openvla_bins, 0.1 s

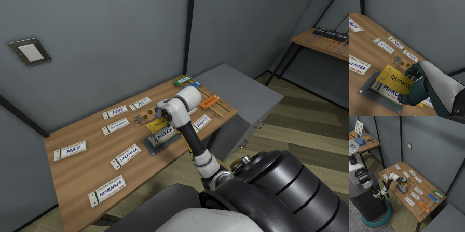R -49 18 646, -8 67 74, -63 -61 48, 53, tips 16 11 125, 21 79 126, 4 79 126, -12 79 122, -28 76 109. Base. Head -34 49. Camera 659, 3 -64 -77

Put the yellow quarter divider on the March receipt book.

128 130 129 127 128 128 103 128 128 128 128 128 128 128 128 128 128 128 128 128 128 128 128 128 128 128 128
